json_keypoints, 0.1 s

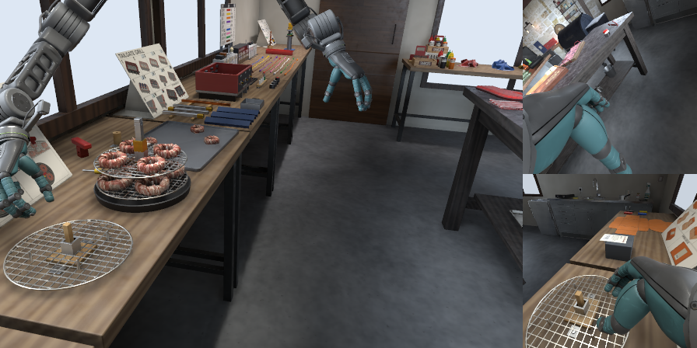R 313 -711 965, 46 27 -84, 49 -87 -1, 45, tips 14 17 124, 24 77 125, 6 76 125, -10 40 66. L 562 44 1103, 0 0 -100, -100 0 0, 96, tips 15 12 123, 21 -106 124, 4 -106 125, -13 -107 122. Base. Camera 1096 -947 1368, -58 70 -42, 75 66 5
{"right": {"points": [257.7, -743.2, 1066.0, 297.0, -682.5, 965.0, 329.0, -738.6, 964.3], "thumb": [14.5, 16.8, 124.2], "index": [24.0, 76.6, 125.4], "middle": [6.0, 76.3, 125.0], "ring": [-9.8, 40.5, 65.6]}, "left": {"points": [561.6, 44.2, 1222.6, 503.6, 44.3, 1102.6, 619.6, 44.4, 1102.7], "thumb": [15.1, 12.0, 123.1], "index": [21.1, -105.7, 124.2], "middle": [4.0, -106.2, 125.3], "ring": [-12.5, -106.9, 121.5]}, "base": [0.0, 0.0, 0.000]}

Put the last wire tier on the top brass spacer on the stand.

{"right": {"points": [276.8, -753.6, 1031.1, 323.4, -689.2, 935.6, 355.4, -745.4, 935.2], "thumb": [14.5, 16.1, 124.3], "index": [23.5, 76.9, 125.4], "ring": [-9.9, 40.2, 65.3]}, "left": {"points": [561.6, 44.3, 1222.6, 503.6, 44.4, 1102.7, 619.6, 44.5, 1102.6]}}
